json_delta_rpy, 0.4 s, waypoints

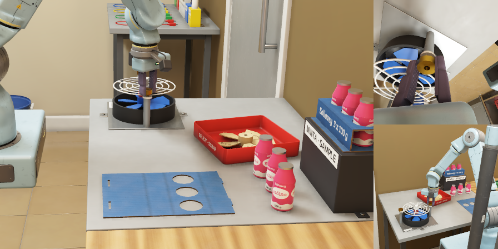R 439 143 108, 0 0 -100, -74 -67 0, 25. Base. Camera 320 -1387 572, 14 93 -34, 99 -14 4

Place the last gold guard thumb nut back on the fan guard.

{"arm": {"position": {"x": -3.9, "y": 12.3, "z": -1.1}, "rotation": {"roll": -0.4, "pitch": 0.3, "yaw": -53.2}, "grip": 0.28}}
